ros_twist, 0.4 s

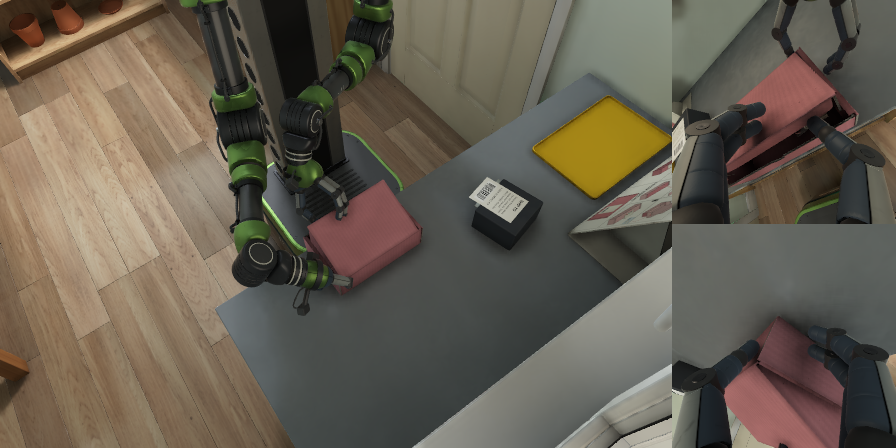R 559 -291 768, -3 39 -92, -72 -64 -26, 53, tips 0 -36 146, 12 34 147, -12 34 147. L 446 -218 837, 78 3 -62, -42 -72 -56, 47, tips 0 35 145, 12 -28 146, -12 -32 147. Base. Camera 1023 -474 1845, -47 22 -86, 55 83 -9

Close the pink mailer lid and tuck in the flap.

right_twist: {linear: {x: 0.000, y: 0.000, z: 0.000}, angular: {x: 0.00, y: 0.00, z: 0.00}}
right_gripper: {position: 0.051}
right_thumb: {thumb_x: 0.000, thumb_y: 0.002, thumb_z: -0.002}
right_index: {index_x: 0.000, index_y: 0.000, index_z: 0.000}
right_middle: {middle_x: 0.000, middle_y: 0.000, middle_z: 0.000}
left_twist: {linear: {x: -0.008, y: 0.003, z: -0.012}, angular: {x: -0.07, y: 0.03, z: 0.04}}
left_gripper: {position: 0.035}
left_thumb: {thumb_x: 0.000, thumb_y: 0.000, thumb_z: 0.000}
left_index: {index_x: 0.000, index_y: -0.002, index_z: 0.003}
left_middle: {middle_x: 0.000, middle_y: 0.000, middle_z: 0.000}
cmd_vel: {linear: {x: 0.000, y: 0.000}, angular: {z: 0.000}}
